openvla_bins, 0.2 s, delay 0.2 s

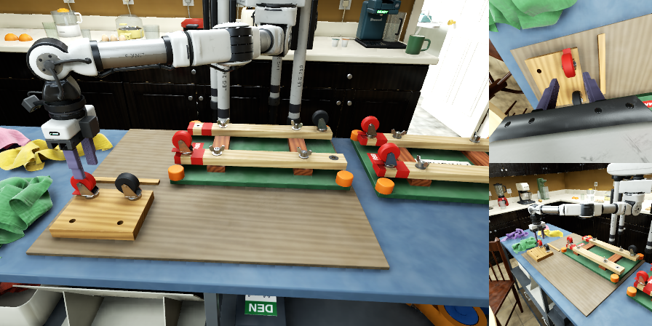R -345 7 630, -2 85 53, 3 -53 85, 46. Base. Camera 1263, 2 -84 -54

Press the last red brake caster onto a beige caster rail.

127 142 137 128 128 128 108 128 128 128
